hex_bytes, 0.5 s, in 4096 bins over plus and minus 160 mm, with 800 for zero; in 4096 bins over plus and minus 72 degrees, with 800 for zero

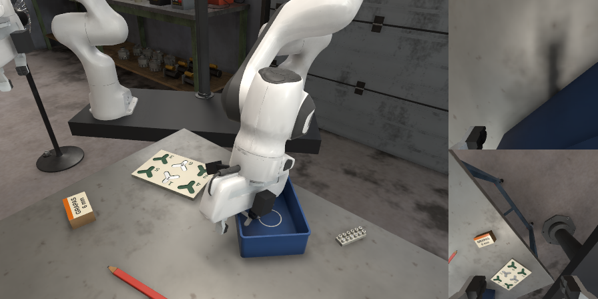R -422 214 570, 5 100 -3, -23 4 97, 80. L 30 433 392, -21 96 -20, 70 29 65, 79. Camera 1316, 0 57 82, 100 0 0

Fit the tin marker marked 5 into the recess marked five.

7FF8008008008008000008D883A7BC8848027F9000
